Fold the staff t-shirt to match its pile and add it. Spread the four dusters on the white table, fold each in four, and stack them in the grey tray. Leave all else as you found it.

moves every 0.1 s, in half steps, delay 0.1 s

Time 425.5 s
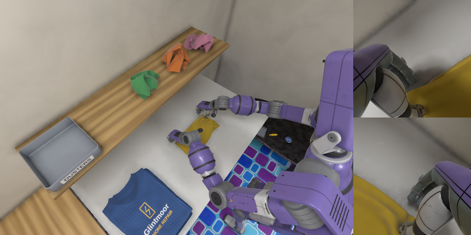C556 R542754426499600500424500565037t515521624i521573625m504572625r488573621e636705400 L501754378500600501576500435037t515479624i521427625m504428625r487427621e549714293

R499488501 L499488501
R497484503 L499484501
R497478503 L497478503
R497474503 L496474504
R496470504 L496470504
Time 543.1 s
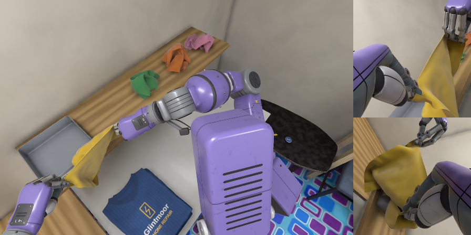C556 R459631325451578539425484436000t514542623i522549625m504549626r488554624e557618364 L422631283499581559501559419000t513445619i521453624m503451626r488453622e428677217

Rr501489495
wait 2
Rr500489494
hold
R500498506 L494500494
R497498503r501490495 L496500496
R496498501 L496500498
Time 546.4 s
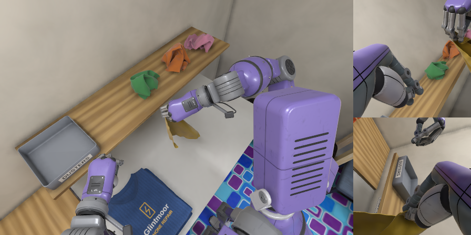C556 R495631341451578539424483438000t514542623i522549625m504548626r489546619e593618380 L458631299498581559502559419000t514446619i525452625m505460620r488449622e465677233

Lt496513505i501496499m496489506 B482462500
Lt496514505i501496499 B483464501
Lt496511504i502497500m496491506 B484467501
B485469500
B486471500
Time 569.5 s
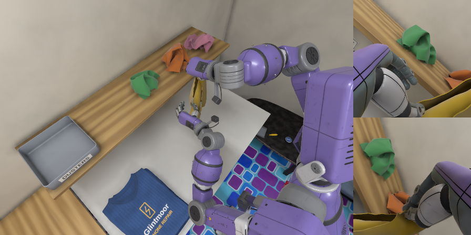C556 R519628387514577562410483541000t514543623i522549625m504548626r489546619e603604378 L513669382510526596599500490033t514478625i521429625m504429626r488428622e525708277

L502506517e489488505
L502504517e490488507
L504504518e490488507
L502504514e489488505
L503504511e489488503
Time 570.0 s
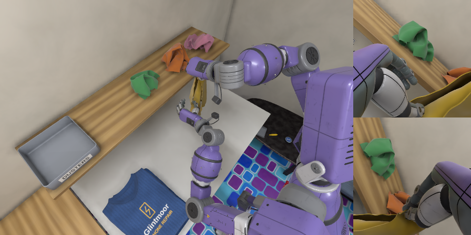C556 R519628387514577562410483541000t514543623i522549625m504548626r489546619e603604378 L514670386510526596599501490033t514478625i521429625m504429626r488428622e523705279

hold
hold
hold
hold
hold
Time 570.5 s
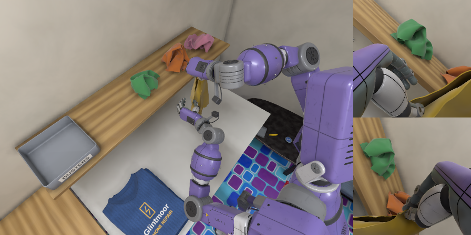C556 R519628387514577562410483541000t514543623i522549625m504548626r489546619e603604378 L514671388510526596599501490033t514478625i521429625m504429626r488428622e521703279

hold
hold
hold
hold
hold
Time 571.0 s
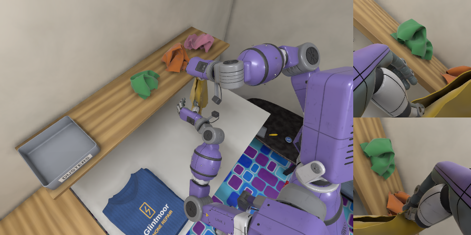C556 R519628387514577562410483541000t514543623i522549625m504548626r489546619e603604378 L514671388510526596599501490033t514478625i521429625m504429626r488428622e521703279

hold
hold
hold
hold
hold
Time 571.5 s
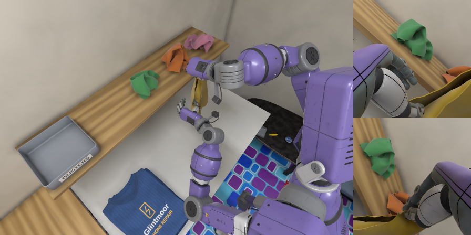C556 R519628387514577562410483541000t514543623i522549625m504548626r489546619e603604378 L514671388510526596599501490033t514478625i521429625m504429626r488428622e521703279

hold
hold
hold
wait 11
L499500501t501496500i500503500m500504500r500504500
L496502504t501494500i500505500m500506500r500505500
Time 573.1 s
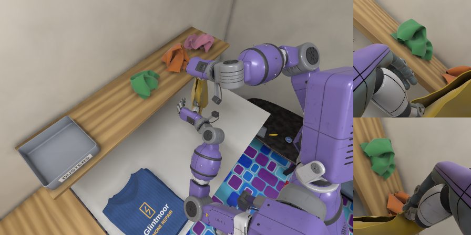C556 R519628387514577562410483541000t514543623i522549625m504548626r489546619e603604378 L514671388510526596599501490033t514478625i521429625m504429626r488428622e521703279

L496502507m500506500r500505500
L496502507t500495500i500505500m500506500r500505500
L498500507t500495500i500505500m500506500r500505500
Li500505500m500506500r500505500
L503500503t500495500i500505500m500506500r500506500
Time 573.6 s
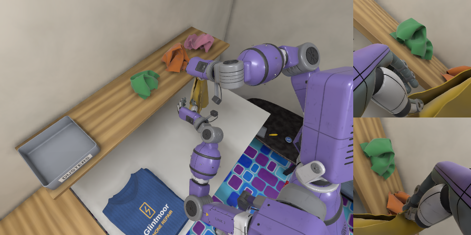C556 R519628387514577562410483541000t514543623i522549625m504548626r489546619e603604378 L513671389510526596599500490018t515470625i521436625m504438626r488436622e522703280

Lt500495500i500505500m500506499r500506500
L503502500t500495500i500505500m500506499r500506500
L504500499t500495500i500505500m500506500r500506500
L504500499t499495500i500505500m500505500r500506500
L503500500t499495500i500506500m500505500r500506500
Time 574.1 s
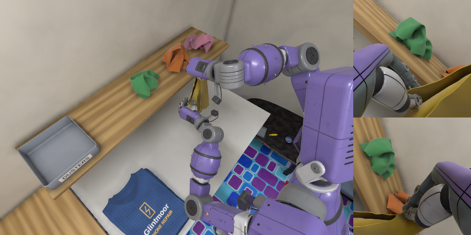C556 R519628387514577562410483541000t514543623i522549625m504548626r489546619e603604378 L514671389510526596599501490002t516463625i521444626m504447625r488445622e522703281

L503500500t500494500i500506500m500505500r500506500
L503500500t500493500i500507499
Lt500492499
Lt502480492i499513495m501507496
Lt504462482i497523489m501512493
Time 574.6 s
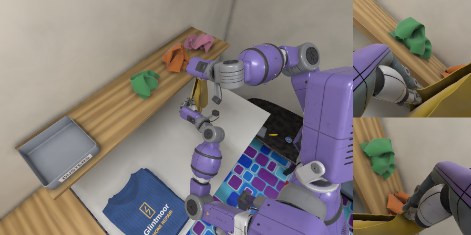C556 R519628387514577562410483541000t514543623i522549625m504548626r489546619e603604378 L515671389510526596599501490000t515461626i521448626m504450627r488452622e522704281

Lt506450471i495530484m502516490
Lt506452472
hold
hold
L499500499
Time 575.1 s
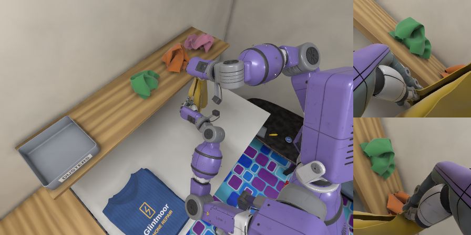C556 R520628387514577562410483541000t514543623i522549625m504548626r489546619e603604378 L515671389510526596599501490000t514455625i523449626m503452626r488453622e522704281

hold
hold
hold
hold
hold
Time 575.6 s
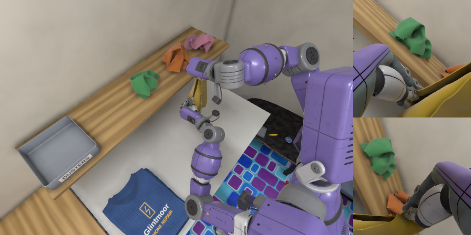C556 R519628387514577562410483541000t514543623i522549625m504548626r489546619e603604378 L515671389510526596599501490000t513455625i523449626m503452626r488453622e522704281

hold
hold
hold
hold
hold
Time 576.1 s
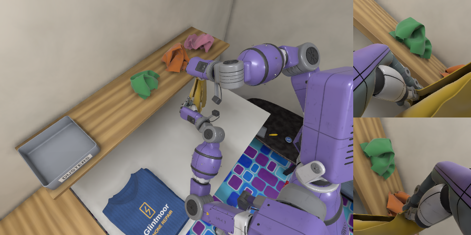C556 R519628387514577562410483541000t514543623i522549625m504548626r489546619e603604378 L515671389510526596599501490000t513455625i523449626m503452626r488453622e522704281

hold
hold
hold
hold
hold
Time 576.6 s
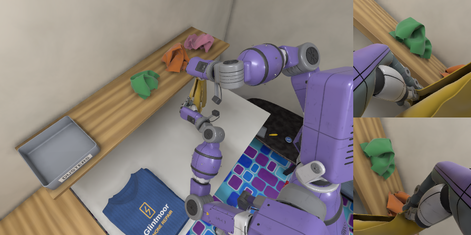C556 R519628387514577562410483541000t514543623i522549625m504548626r489546619e603604378 L515671389510526596599501490000t513455625i523449626m503452626r488453622e522704281

hold
hold
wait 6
R501502501499496499500 L495500491494502503500
R503506503499488499500 L489498480487502507500
R501510504499480496500 L481496468479504509500
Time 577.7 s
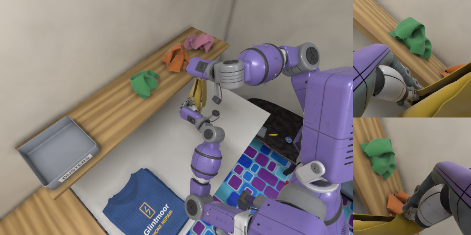C556 R519628387514578562410484540000t514543623i522549625m504548626r489546619e603605379 L514671389510527596599501489000t513455625i523449626m503452626r488453622e522703280

R503512506499474493500e526508522 L478494463473506512500e455462473
R503516506499472493500 L476494460471506513500e454458472
R504516507497472494500 L476494460470506515500e460458475
R503520509496470493500 L475496465470506515500e464460479
R501516507497470494500 L477494470471508516500
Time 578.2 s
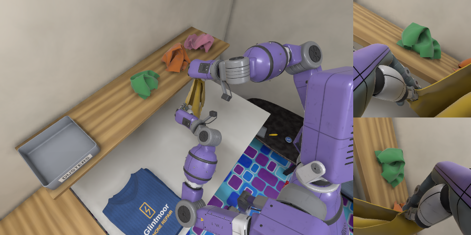C556 R520632388504578563403489520000t514543623i522549625m504548626r489546619e609608385 L509671379509549587598509484000t513454624i523449626m503452626r488453622e512695274

R503522506499474496500 L477498473474510519500
R503520506500476497500 L478498474480514522500
R501522507500478500500 L478500477484516524500
R501522507499480501500 L479500478487518524500
R503526509499480501500 L481502480487518524500
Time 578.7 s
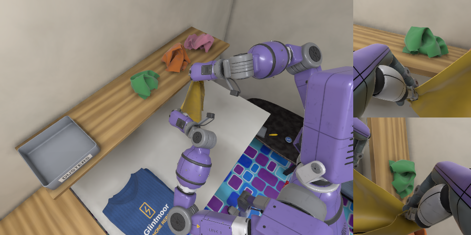C556 R520637390492579561400492497000t514543623i522549625m504548626r489546619e615613391 L503671372507566575593522472000t513454624i523449626m503451626r488453622e505687268

R501526507500478500500 L482502481485518525500
R501526507500478500500 L482502484485518525500
R503528509500480500500r500499500 L482504484488518525500
R503530509500480503500 L482506484487518524500
R500532508500480503500 L483506483487518524500
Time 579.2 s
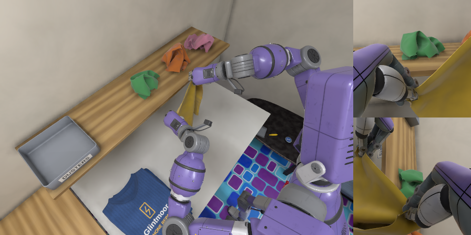C556 R520644392480579558403492478000t514543623i522549625m504548626r489547620e621620396 L498672367502576565581537454000t513453624i523449626m503451626r488453622e501682259

R500532508500480500500r500497499e520522512 L482504484487518524500
R500534508500478500500e521522510 L482506484487518527500e489474469
R500534508500478503500 L482506484487514524500
R501538510500476503500 L482506484487512521500
R500542511500476500500i496475486r501495498 L481508485488510520500
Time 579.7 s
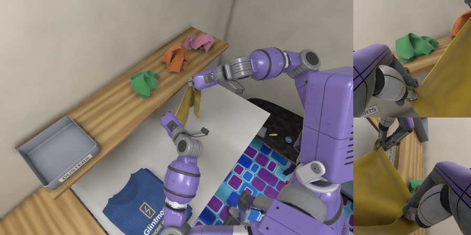C556 R519653393468578553409491459000t513543623i522548625m504548627r488549621e626627399 L493673362494582556563547438000t513453624i523449626m503451626r488453622e499676252

R500546514500476500500 L479506487490508518500
R501500499500500500500 L506498503503498494500
hold
hold
R500504500499500499500
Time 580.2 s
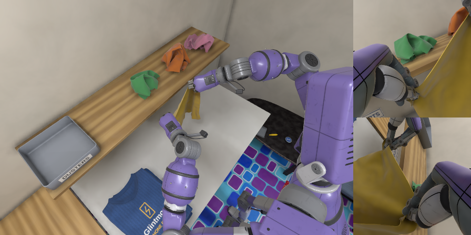C556 R519655393465578551412490454000t511543623i521544623m503550628r489548621e627629400 L492673361492584554559547435000t513453624i523449626m503450627r488453622e498675251

Rt510537477
R499502499500500500500
R500500500
hold
hold
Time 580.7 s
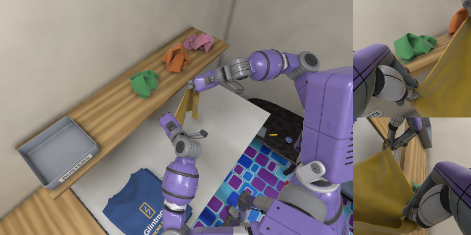C556 R519656393465579551412491454000t511543623i521544623m503551628r489547621e627630400 L492673361492584554559548435000t513453624i523449626m503450627r488453622e498675251

hold
hold
hold
hold
hold
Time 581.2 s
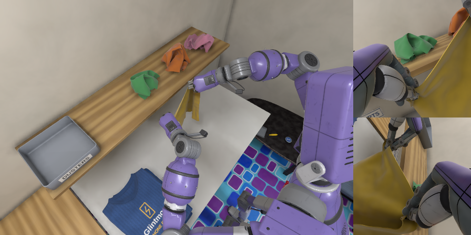C556 R519656393465579551412491454000t511543623i521544623m503551628r489547621e627630400 L492673361492584554559548435000t513453624i523449626m503450627r488453622e498675251

hold
hold
hold
hold
hold
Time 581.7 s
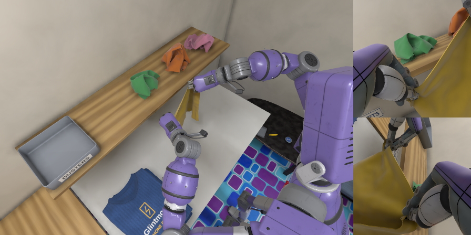C556 R519656393465579551412491454000t511543623i521544623m503551628r489547621e627630400 L492673361492584554559548435000t513453624i523449626m503450627r488453622e498675251

hold
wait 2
R504506493499496499500 L497502500496502504500
R507512485496492496500 L494502500493506507500
R509520475493488496500 L494500500487510510500
R511526465490484493500 L492500500483514514500
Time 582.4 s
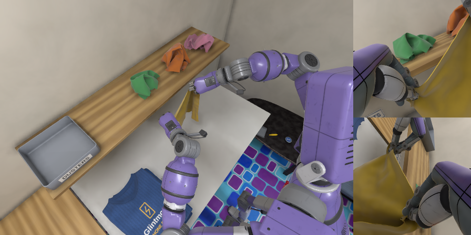C556 R520657391465580549413491451000t510544622i521543623m503551628r489546620e628630400 L492674361491585551556547432000t513453624i523449626m503450627r488453622e498675251

R512528461492480491500 L492500500480516516500
R512526461492480491500 L492500497483516517500
R511524459492482491500 L493500496483516514500
R510522458492484491500 L493500496484518512500
R507520455492488491500 L492500494487520507500
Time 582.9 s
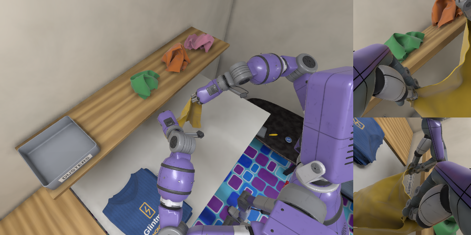C556 R523664380464586537422493438000t510545622i521543623m503551628r489544619e628633401 L489674360485591539540541418000t513452624i523449626m503450627r488453622e497669252

R507518455492492491500 L489502491490520501500
R504516452493492493500e484496498 L489500488490520498500
R504516452493492493500i497482489e483494497 L490500490490522498500
R504516452493494493500m503480488e482494495 L489500491490522498500
R503516451493492493500e480496497 L489502491490522498500
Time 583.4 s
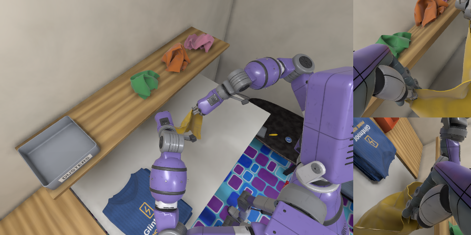C556 R524669368467590528426494433000t508547621i520540622m503554629r489545620e625633400 L487674358491594532523534409000t512452624i523449626m503449627r488453622e496665250

R501516449495492491500 L489502488490522498500t509459474
R501514452495492491500t513533480 L489502488490522498500
R500510450493494493500 L489500491490522498500
R498512452493494493500 L490502493490522498500
R497510450493492493500 L492502491490522498500
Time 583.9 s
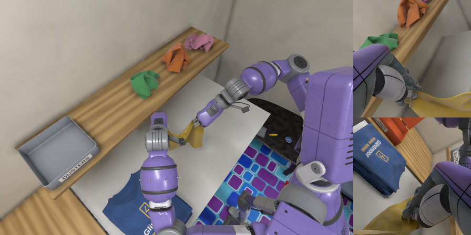C556 R525673355472594522430496429000t507547621i520540622m502554629r489545620e619632399 L484675355498597525505525403000t512452624i523450626m503449627r488453622e496663252

R494508450495492491500 L490500490492520500500
R493506452495494491500 L492500491492520500500
R493506449496496493500 L495502491493520501500
R491506450496496493500e466488485 L495504491493518501500
R490506452496496493500 L496502490493518501500
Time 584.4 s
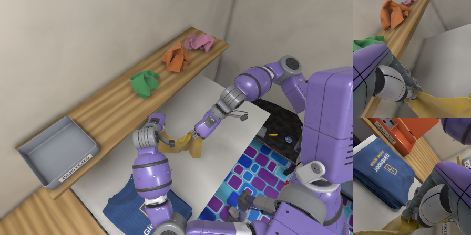C556 R523675341478596516434497425000t507548621i520539621m502554629r489545620e610632396 L483676352502598518487518402000t512452624i523450626m503448628r488453622e495661255

R487506452496496493500 L497500489493518501500
R489506450496496493500 L499502487493518501500
R486504450496496493500 L500502489493518501500
R484502452496496493500 L502502490493518501500
R487502460497496494500 L500502492493516501500
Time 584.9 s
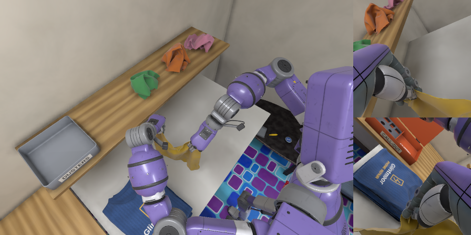C556 R520676329484598512436499423000t507548621i520539621m502554629r489545620e599630391 L482676349503599511472512405000t511451623i523450626m502448628r488453622e495660258

R491500473497498497500 L499502493496512501500
R495500486499498499500 L500500497
hold
hold
R500500500
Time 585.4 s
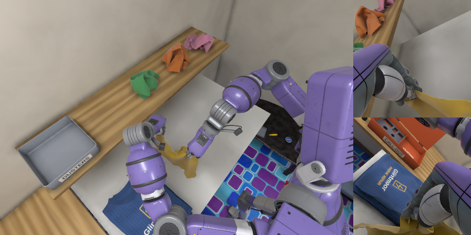C556 R518676323487599511438500422000t507548621i520539621m502554629r489545620e594630388 L482676348503600508465509407000t511451623i522450626m502448628r488453622e496659260

hold
hold
hold
hold
R503500497
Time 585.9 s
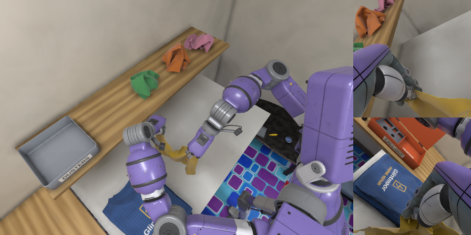C556 R518676323486599511438500422000t507548621i520539621m502554629r489545620e594630388 L482676348503600508465509407000t511451623i522450626m502448628r488453622e496659260

R504500496
R506498494
R504498493e501490499
R504500493 L499500501e499492499
R504502493
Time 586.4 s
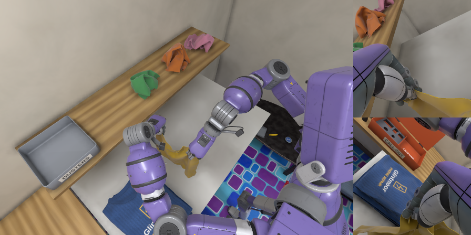C556 R519676322486599511438500422000t507548621i520539621m502554629r489545620e594629388 L482676348503600508465509407000t511451623i522450626m502448628r488453622e496659260

R506500494
R506500494
R504498493
R504500493
R506500492
